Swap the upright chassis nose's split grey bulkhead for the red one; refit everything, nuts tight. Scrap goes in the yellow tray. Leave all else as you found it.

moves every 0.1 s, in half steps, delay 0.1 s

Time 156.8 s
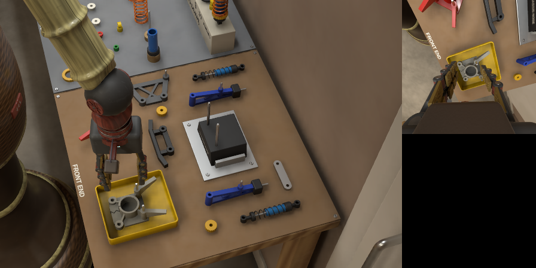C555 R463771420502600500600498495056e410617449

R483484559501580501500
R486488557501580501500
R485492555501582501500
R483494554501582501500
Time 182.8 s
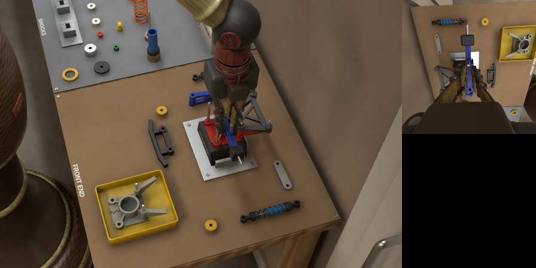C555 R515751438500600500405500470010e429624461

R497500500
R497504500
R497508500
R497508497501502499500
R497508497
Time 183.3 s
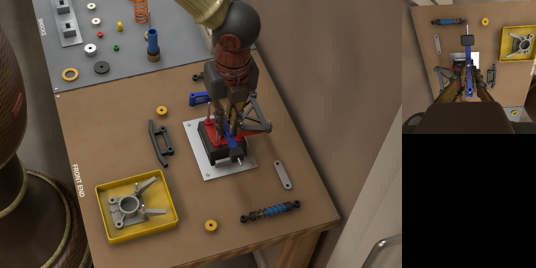C555 R515752438500600500405500470010e430625461

R497506497
R499506499
R499506499
R497508500
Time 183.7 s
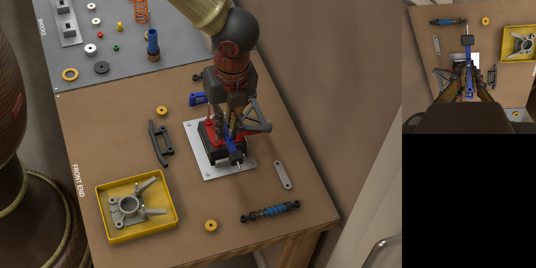C555 R515755437501600500404501471010e431626461

R496508499
R497508500
R497508500
R497508500
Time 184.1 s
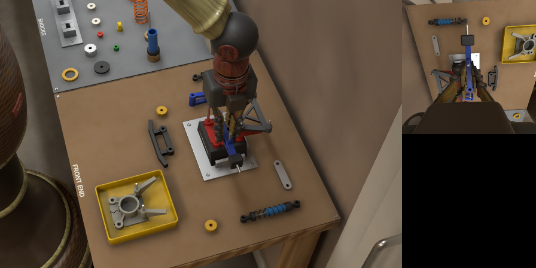C555 R515757437501600500404501471010e431627460

R497506500
hold
hold
hold
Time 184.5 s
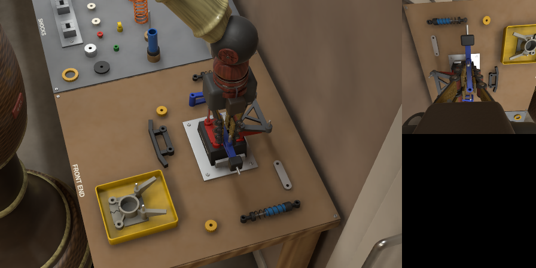C555 R515759437501600500404501471010e432628460

R497512500
R497530500
R497542500
R499542499
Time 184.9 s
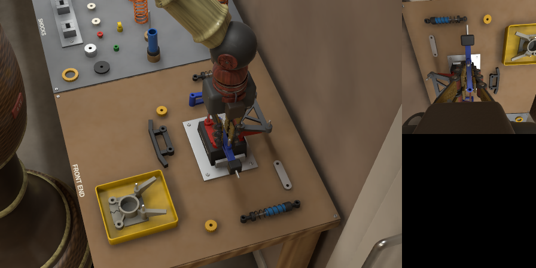C555 R515763437501600500404501471010e433630460

R497542500
R497536500
R497524500
R497514500
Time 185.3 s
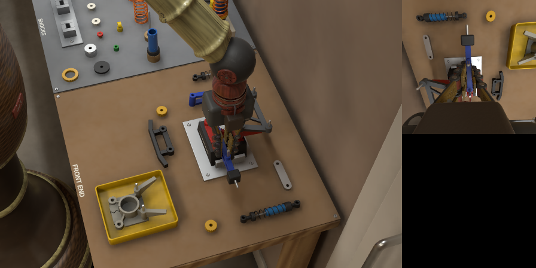C555 R515773437500600500404501471010e436635459

R497504500
hold
hold
R499496499500500500516
hold
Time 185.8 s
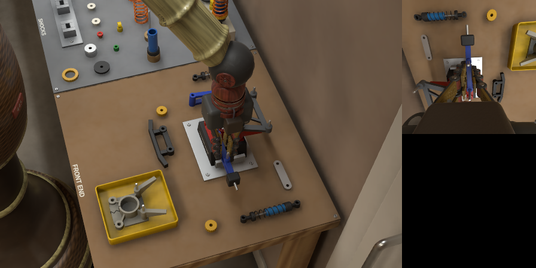C555 R515774437501600500404501471010e437636459

hold
hold
hold
hold
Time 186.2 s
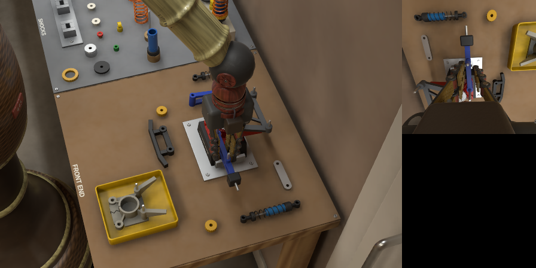C555 R515774437501600500404501471025e437636458

hold
hold
R499474501
R497448503500498500500
R497426508500492500500
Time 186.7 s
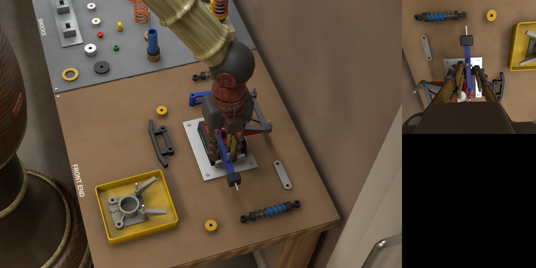C555 R515773437500600500404501471026e437635459

R494424520500482500500
R494434548500464500500
R492452576501446501500
R488474592501434501500
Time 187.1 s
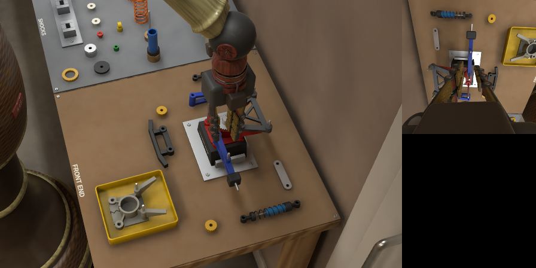C555 R514758442501600500410501457026e431626463

R489488591501428501500
R488500586503424503500
R489506582503424503500
R489514579501426501500
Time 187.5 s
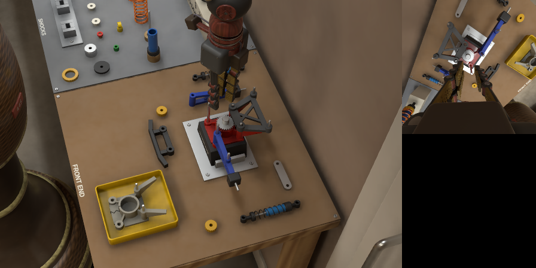C555 R512755461500600501443500418026e429622472

R489522579501426501500
R488536578501426501500
R489548574501430501500
R490554558501444501500
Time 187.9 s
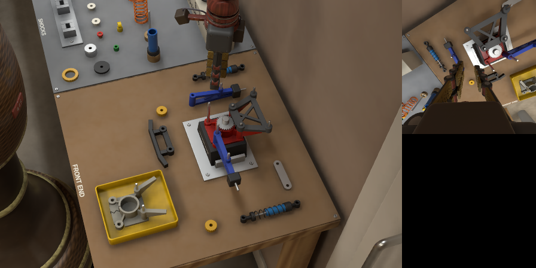C555 R510761479498600500495500400026e431624481

R493552538501460501500
R494542517501476501500
R496528504500488500500
R496510499501496499500
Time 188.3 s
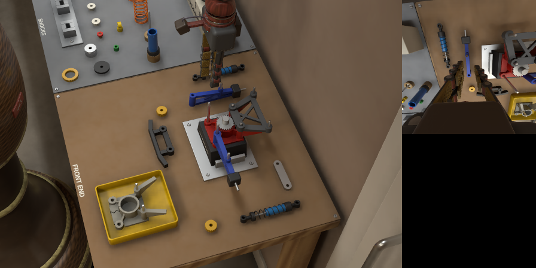C555 R509772488496600499527500404026e436631486

R496500499501498499500
hold
hold
R494514500
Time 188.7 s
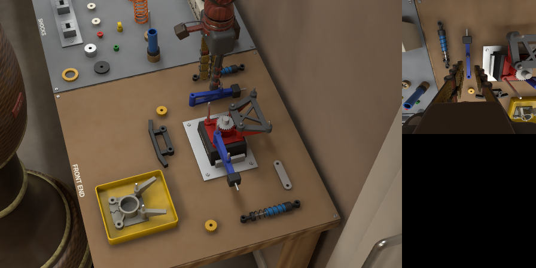C555 R509774488497600499530500405026e436631486

R493534501
R492550500
R496552499
R494550497
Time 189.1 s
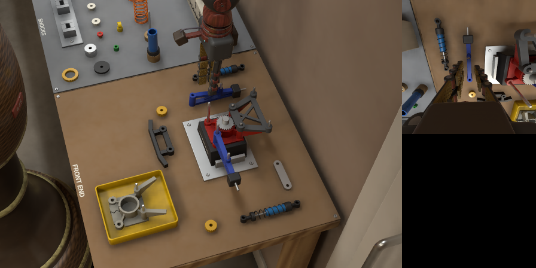C555 R509781489497600499530500405026e439635486

R494540497500500500481
R494522497
hold
R499496499500500497500
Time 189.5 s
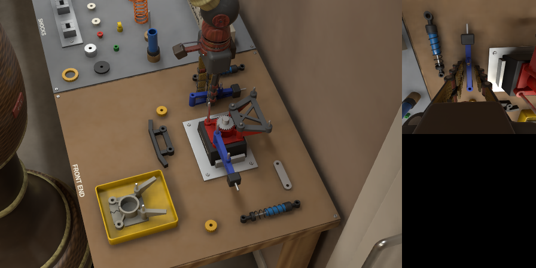C555 R508790489496600499530500405026e442641486

hold
hold
hold
hold
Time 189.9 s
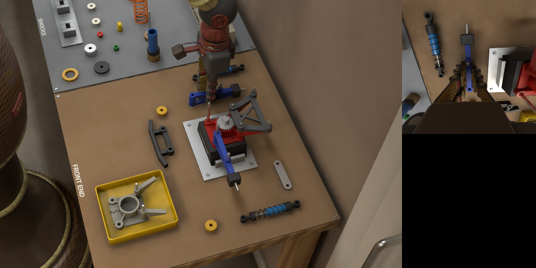C555 R508790489497600499530500405011e442641486

hold
R499474499500500500492
R497450497500496500500
R497426497501476499500
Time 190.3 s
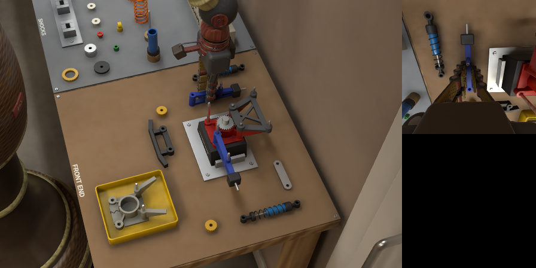C555 R508789489497600499530500405010e441640486

R494418494501452499500
R497418492500436500500
R497430489500430500500
R497442486501430499500
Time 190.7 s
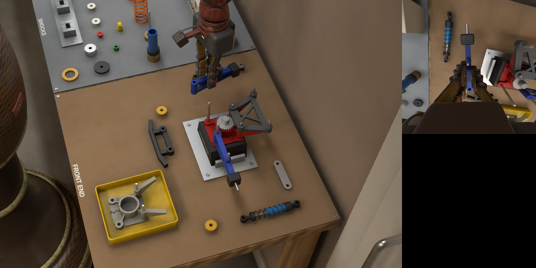C555 R508773488499600498557499418010e434629486

R497444483501430499500
R494446477501428499500
R491448475501428499500
R491450469503428500500
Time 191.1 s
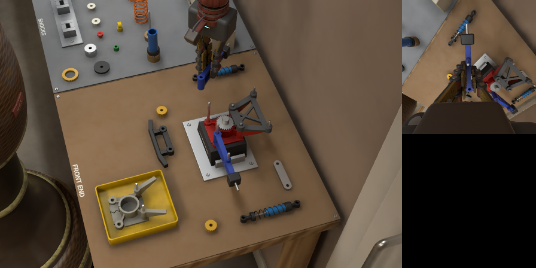C555 R507761484501600499591499458010e428622484

R493450465501428501500
R490456456500434500500
R487464451500442500500
R490482459500458500500
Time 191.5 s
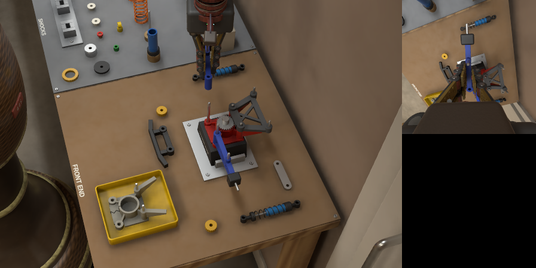C555 R506752477501600500600499508010e423616480

R494500472501476501500
R496508487500490500500
hold
R496496499
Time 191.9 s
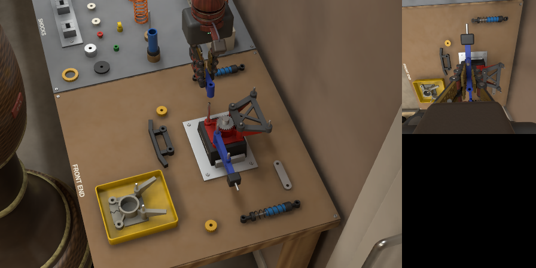C555 R505751471501600501596499529010e422616477

hold
hold
hold
R500498497
